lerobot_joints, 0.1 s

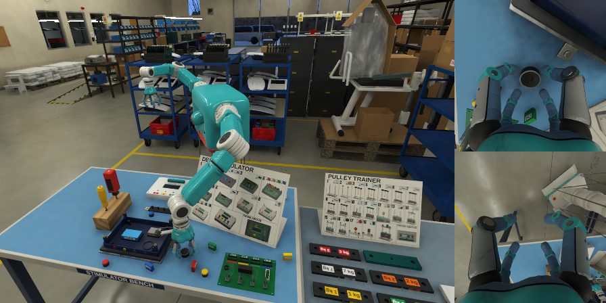R joints 94 92 -75 118 -67 94 129, 362 -361 323, -2 0 -100, -13 99 0, 61, tips 0 -37 123, 37 0 123, 0 37 123, -37 0 123. L joints 42 91 -80 77 -73 53 -59, 342 649 18, 0 -1 -100, 65 -76 1, 50, tips 0 32 123, 31 0 123, 0 -32 123, -32 0 123. Torso joints 557. Base. Camera 383 1369 800, -26 -85 -45, -95 31 -2
{"right_j1.pos": 94.3, "right_j2.pos": 92.1, "right_j3.pos": -75.3, "right_j4.pos": 118.2, "right_j5.pos": -67.2, "right_j6.pos": 93.9, "right_j7.pos": 129.4, "right_grip.pos": 48, "right_thumb_x.pos": 0.0, "right_thumb_y.pos": -37.2, "right_thumb_z.pos": 122.8, "right_index_x.pos": 37.5, "right_index_y.pos": 0.0, "right_index_z.pos": 123.1, "right_middle_x.pos": 0.0, "right_middle_y.pos": 36.9, "right_middle_z.pos": 123.4, "right_ring_x.pos": -36.9, "right_ring_y.pos": 0.0, "right_ring_z.pos": 123.2, "left_j1.pos": 41.9, "left_j2.pos": 91.1, "left_j3.pos": -79.7, "left_j4.pos": 77.2, "left_j5.pos": -73.1, "left_j6.pos": 52.5, "left_j7.pos": -59.4, "left_grip.pos": 40, "left_thumb_x.pos": 0.0, "left_thumb_y.pos": 31.6, "left_thumb_z.pos": 123.0, "left_index_x.pos": 31.4, "left_index_y.pos": 0.0, "left_index_z.pos": 123.3, "left_middle_x.pos": 0.0, "left_middle_y.pos": -31.6, "left_middle_z.pos": 123.1, "left_ring_x.pos": -31.7, "left_ring_y.pos": 0.0, "left_ring_z.pos": 123.3, "t1.pos": 557.0, "forward.pos": 0.0, "left.pos": 0.0, "turn_left.pos": 0.0}

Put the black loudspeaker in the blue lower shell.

{"right_j1.pos": 94.3, "right_j2.pos": 92.1, "right_j3.pos": -75.3, "right_j4.pos": 118.2, "right_j5.pos": -67.2, "right_j6.pos": 93.9, "right_j7.pos": 129.4, "right_grip.pos": 48, "right_thumb_x.pos": 0.0, "right_thumb_y.pos": -37.4, "right_thumb_z.pos": 122.8, "right_index_x.pos": 37.6, "right_index_y.pos": 0.0, "right_index_z.pos": 123.8, "right_middle_x.pos": 0.0, "right_middle_y.pos": 36.6, "right_middle_z.pos": 123.4, "right_ring_x.pos": -37.9, "right_ring_y.pos": 0.0, "right_ring_z.pos": 123.1, "left_j1.pos": 41.1, "left_j2.pos": 89.8, "left_j3.pos": -79.8, "left_j4.pos": 76.1, "left_j5.pos": -73.2, "left_j6.pos": 51.5, "left_j7.pos": -59.7, "left_grip.pos": 40, "left_thumb_x.pos": 0.0, "left_thumb_y.pos": 31.8, "left_thumb_z.pos": 123.1, "left_index_x.pos": 31.7, "left_index_y.pos": 0.0, "left_index_z.pos": 123.4, "left_middle_x.pos": 0.0, "left_middle_y.pos": -31.8, "left_middle_z.pos": 123.6, "left_ring_x.pos": -31.3, "left_ring_y.pos": 0.0, "left_ring_z.pos": 123.4, "t1.pos": 557.1, "forward.pos": -0.2, "left.pos": 0.0, "turn_left.pos": 0.0}
